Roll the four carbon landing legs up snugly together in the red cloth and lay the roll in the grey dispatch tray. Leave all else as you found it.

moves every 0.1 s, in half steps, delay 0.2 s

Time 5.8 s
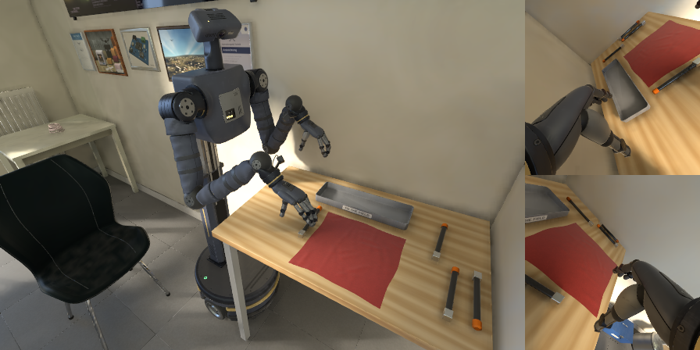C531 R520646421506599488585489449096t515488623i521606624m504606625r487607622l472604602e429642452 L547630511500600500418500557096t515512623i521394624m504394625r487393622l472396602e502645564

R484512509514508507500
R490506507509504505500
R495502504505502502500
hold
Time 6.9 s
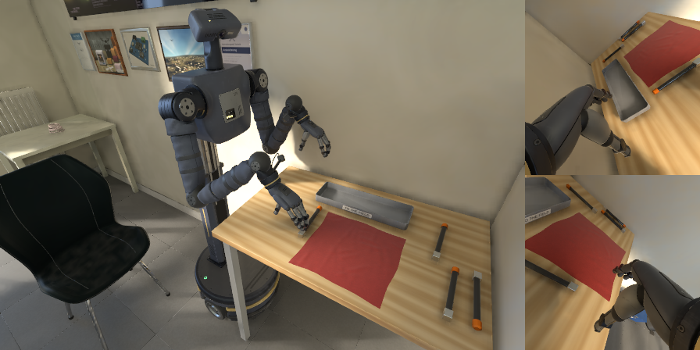C531 R516648423500600500582500443096t515488623i521606624m504606625r487607622l472604602e430643454 L547630511500600500418500557096t515512623i521394624m504394625r487393622l472396602e502645564

B500500478
R499500498 L499500498 B500500473
B500500467
B500500462
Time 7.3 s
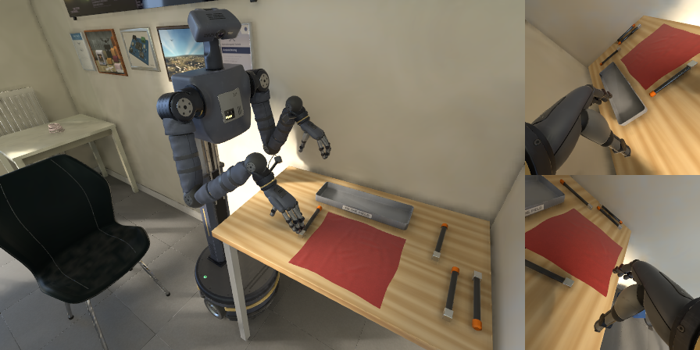C531 R510648420500600500579500439096t515488623i521606624m504606625r487607622l472604602e425643454 L546630505500600500421500561096t515512623i521394624m504394625r487393622l472396602e504645560

R497500499 B500500457
B500500452
B500500447
L497500499 B500500443
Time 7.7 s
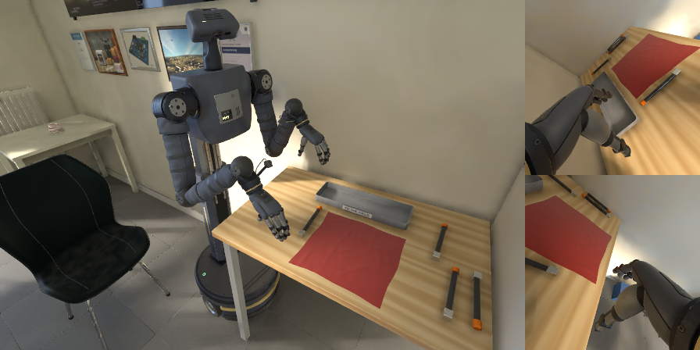C531 R496648412500600500571500430096t515488623i521606624m504606625r487607622l472604602e415643457 L542630492500600500429500570096t515512623i521394624m504394625r487393622l472396602e507645552

B500500439
B500500434
B500500430
B500500427
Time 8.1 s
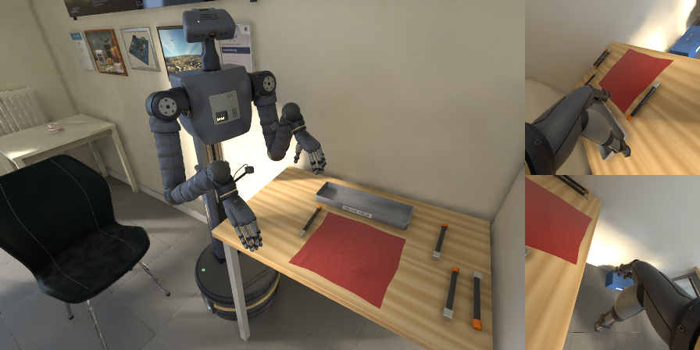C531 R474648404500600500558500418096t515488623i521606624m504606625r487607622l472604602e402643462 L533630475500600500442500582096t515512623i521394624m504394625r487393622l472396602e509645539

B500500425
B500500422
L500498500 B500500420
R498500501 B500500417
